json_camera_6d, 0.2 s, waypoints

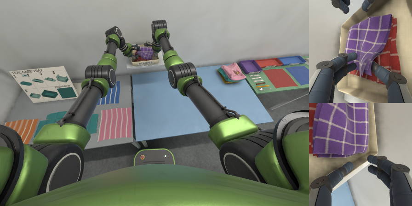R 4 -422 849, -11 -29 95, -2 -96 -29, 27, tips 0 -23 146, 12 22 147, -12 22 147. L -128 -403 861, 52 -27 81, 0 95 31, 14, tips 0 16 145, 12 -15 147, -12 -15 146. Base. Camera 1672, 0 -47 -88
{"right": {"position": [0.004, -0.422, 0.849], "rotation": [-0.994, 0.049, -0.096, -0.019, -0.956, -0.292], "gripper": 0.027, "thumb": [0.000, -0.023, 0.146], "index": [0.012, 0.022, 0.147], "middle": [-0.012, 0.022, 0.147]}, "left": {"position": [-0.128, -0.403, 0.861], "rotation": [0.854, 0.165, -0.493, -0.003, 0.950, 0.313], "gripper": 0.014, "thumb": [0.000, 0.016, 0.145], "index": [0.012, -0.015, 0.147], "middle": [-0.012, -0.015, 0.146]}, "base": [0.000, 0.000, 0.000]}

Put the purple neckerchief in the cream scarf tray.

{"right": {"position": [0.004, -0.423, 0.838], "rotation": [-0.992, 0.055, -0.112, -0.019, -0.954, -0.299], "gripper": 0.027, "thumb": [0.000, -0.023, 0.146], "index": [0.012, 0.022, 0.147], "middle": [-0.012, 0.022, 0.146]}, "left": {"position": [-0.128, -0.407, 0.858], "rotation": [0.855, 0.164, -0.492, -0.003, 0.950, 0.312], "gripper": 0.022, "thumb": [0.000, 0.021, 0.145], "index": [0.012, -0.019, 0.147], "middle": [-0.012, -0.019, 0.146]}, "base": [-0.001, 0.000, 0.000]}
